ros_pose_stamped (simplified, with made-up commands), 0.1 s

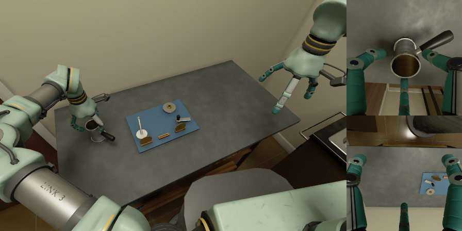R 384 -198 334, -1 0 -100, 22 98 0, 142, tips 0 -82 147, 71 41 147, -71 41 147. L 525 455 105, 0 0 -100, -63 -77 0, 75, tips 0 45 147, 39 -23 147, -39 -22 147. Base. Camera 63 215 697, 61 -13 -78, -17 -99 4
right_pose: {position: {x: 0.3843, y: -0.1983, z: 0.3335}, orientation: {x: -0.111, y: -0.994, z: -0.001, w: 0.004}}
right_gripper: {position: 0.1421}
right_thumb: {thumb_x: 0.0000, thumb_y: -0.0819, thumb_z: 0.1467}
right_index: {index_x: 0.0707, index_y: 0.0408, index_z: 0.1467}
right_middle: {middle_x: -0.0707, middle_y: 0.0408, middle_z: 0.1467}
left_pose: {position: {x: 0.5254, y: 0.4553, z: 0.1046}, orientation: {x: 0.941, y: -0.337, z: 0.002, w: 0.001}}
left_gripper: {position: 0.0747}
left_thumb: {thumb_x: 0.0000, thumb_y: 0.0454, thumb_z: 0.1465}
left_index: {index_x: 0.0394, index_y: -0.0231, index_z: 0.1466}
left_middle: {middle_x: -0.0390, middle_y: -0.0225, middle_z: 0.1465}
base: {forward: 0.0000, left: 0.0000, turn_left: 0.000}

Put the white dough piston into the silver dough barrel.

right_pose: {position: {x: 0.3843, y: -0.1981, z: 0.3335}, orientation: {x: -0.111, y: -0.994, z: -0.002, w: 0.003}}
right_thumb: {thumb_x: 0.0000, thumb_y: -0.0818, thumb_z: 0.1467}
left_pose: {position: {x: 0.5222, y: 0.4336, z: 0.1311}, orientation: {x: 0.959, y: -0.283, z: 0.001, w: 0.002}}
left_gripper: {position: 0.0525}
left_thumb: {thumb_x: 0.0000, thumb_y: 0.0331, thumb_z: 0.1465}
left_index: {index_x: 0.0292, index_y: -0.0170, index_z: 0.1466}
left_middle: {middle_x: -0.0288, middle_y: -0.0164, middle_z: 0.1465}
base: {forward: 0.0001, left: 0.0001, turn_left: 0.000}
